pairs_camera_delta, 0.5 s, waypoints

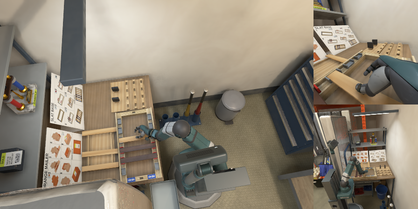R -156 230 1631, -67 52 53, -34 -85 40, 18, tips 19 25 124, 15 72 125, 6 44 74. Base. Camera 1640, -3 -40 -91

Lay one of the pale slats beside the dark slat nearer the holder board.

position x=-6 y=-11 z=-24 rotation rx=+0.1 ry=+0.2 rz=-0.3 grip=+7 thumb thumb_x=-5 thumb_y=-6 thumb_z=+0 index index_x=+0 index_y=+2 index_z=+0 middle middle_x=+0 middle_y=+0 middle_z=+0 | base forward=+0 left=+0 turn_left=+0.0
